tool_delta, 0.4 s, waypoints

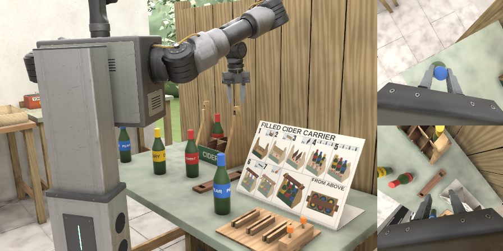R 192 252 1469, 1 100 0, 99 -1 11, 42. L -353 395 1721, 2 91 42, 100 0 -4, 30. Camera 592, -1 23 97, 100 5 0

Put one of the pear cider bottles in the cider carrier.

R500500500500500500500 L502500494500500500470
